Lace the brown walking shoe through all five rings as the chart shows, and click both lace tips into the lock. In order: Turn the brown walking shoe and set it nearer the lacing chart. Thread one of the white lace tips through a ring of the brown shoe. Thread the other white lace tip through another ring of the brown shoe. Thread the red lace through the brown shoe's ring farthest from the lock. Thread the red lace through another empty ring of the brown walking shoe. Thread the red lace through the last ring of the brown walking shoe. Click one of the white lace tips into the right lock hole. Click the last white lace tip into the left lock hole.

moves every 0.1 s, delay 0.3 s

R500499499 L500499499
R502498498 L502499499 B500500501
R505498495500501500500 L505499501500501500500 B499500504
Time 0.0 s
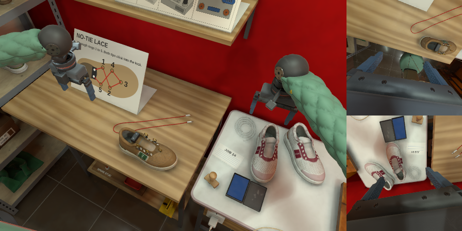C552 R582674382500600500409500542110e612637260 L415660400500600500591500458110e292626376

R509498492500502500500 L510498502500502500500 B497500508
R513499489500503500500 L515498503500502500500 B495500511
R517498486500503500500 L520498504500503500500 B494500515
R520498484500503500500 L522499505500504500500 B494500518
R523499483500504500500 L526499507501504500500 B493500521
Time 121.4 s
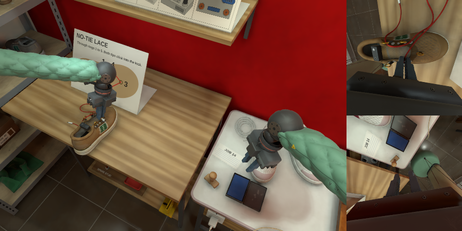C552 R559688342474597495520500402025e618616227 L418712412474593473564537567006e319617390

L499500499
hold
hold
hold
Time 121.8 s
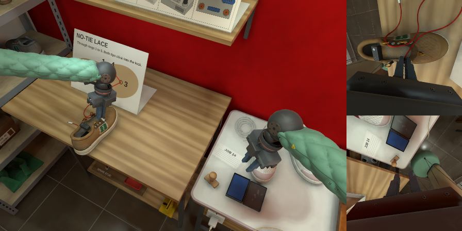C552 R559688342474597495520500402025e618616227 L418712412474593473564537567006e319617390

L500499499500500499517
hold
hold
hold
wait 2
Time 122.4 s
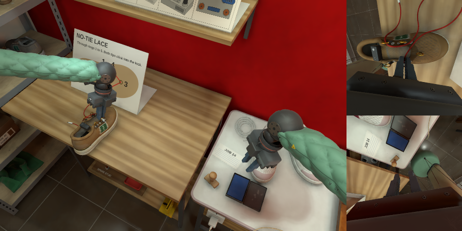C552 R559688342474597495520500402025e618616227 L419712412475593473565537567011e319617390

L499496500
L501492501
L505490499
L510491493e515496505
L512495489
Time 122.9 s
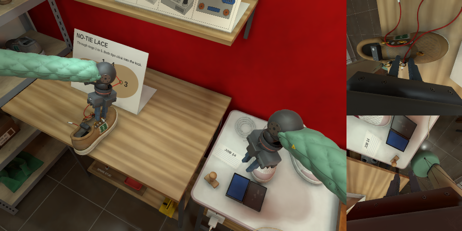C552 R559688342474597495520500402025e618616227 L419712412475593473565537567023e319617390

L510497489
L506499493
L501500497500501500500
hold
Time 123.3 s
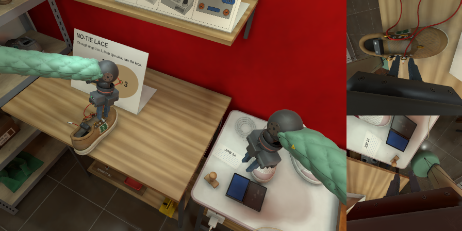C552 R559688342474597495520500402025e618616227 L422709410475593473565537567023e321615391

L499499499500500500500
hold
hold
hold
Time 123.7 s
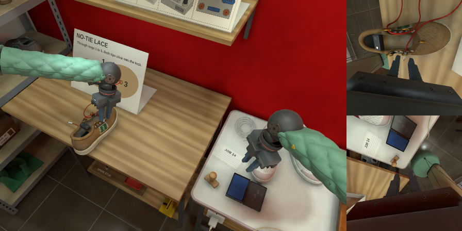C552 R559688342474597495520500402025e618616227 L424709409475593473565537566023e323615392

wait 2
L498500498505500495500
L498502497510499491500
L497502496515499487500
L498503496516499485500
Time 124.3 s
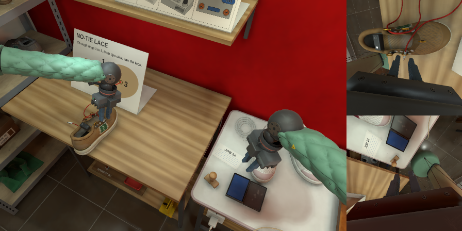C552 R559688342474597495520500402025e618616227 L424709409475593473565537567023e323615392

L498506497512499489500
L499508498506500494500
L500506499
hold
